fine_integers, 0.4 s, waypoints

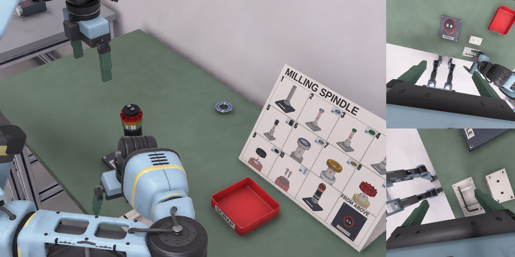R 383 -158 94, -10 31 -95, 97 -18 -16, 110. L 432 -15 393, 0 0 -100, 0 -100 0, 110. Base. Camera -7 -895 1006, 49 59 -64, 77 -64 1
38295,-15818,9352,-21943,-17841,-1746,11000,43195,-1532,39287,31413,3,4,11000,0,0,0

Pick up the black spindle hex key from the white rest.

40372,-20243,7206,-22239,-22154,-18,11000,43198,-1522,39217,31411,5,0,11000,-2,8,1
